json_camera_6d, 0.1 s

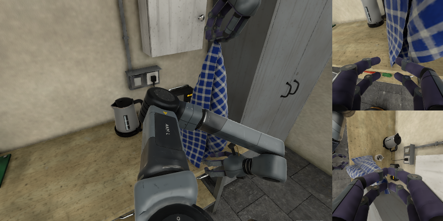R 173 -266 584, -35 46 82, -41 -86 30, 0, tips 22 -5 176, 22 7 177, -22 9 177, -22 -10 176. L 205 241 761, -55 18 82, 79 -19 58, 36, tips 22 28 176, 22 -28 176, -22 -27 176, -22 28 176. Camera 748, -2 -82 -57
{"right": {"position": [0.173, -0.266, 0.584], "rotation": [-0.839, 0.230, -0.494, -0.414, -0.859, 0.302], "gripper": 0.000, "thumb": [0.022, -0.005, 0.176], "index": [0.022, 0.007, 0.177], "middle": [-0.022, 0.009, 0.177], "ring": [-0.022, -0.010, 0.176]}, "left": {"position": [0.205, 0.241, 0.761], "rotation": [-0.257, -0.966, 0.035, 0.794, -0.190, 0.577], "gripper": 0.036, "thumb": [0.022, 0.028, 0.176], "index": [0.022, -0.028, 0.176], "middle": [-0.022, -0.027, 0.176], "ring": [-0.022, 0.028, 0.176]}}

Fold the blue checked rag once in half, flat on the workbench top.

{"right": {"position": [0.171, -0.269, 0.580], "rotation": [-0.839, 0.231, -0.493, -0.413, -0.860, 0.300], "gripper": 0.000, "thumb": [0.022, 0.029, 0.154], "index": [0.022, -0.043, 0.140], "middle": [-0.022, -0.039, 0.142], "ring": [-0.022, 0.038, 0.143]}, "left": {"position": [0.207, 0.241, 0.784], "rotation": [-0.218, -0.976, 0.007, 0.787, -0.172, 0.593], "gripper": 0.036, "thumb": [0.022, 0.028, 0.176], "index": [0.022, -0.028, 0.176], "middle": [-0.022, -0.028, 0.176], "ring": [-0.022, 0.027, 0.177]}}
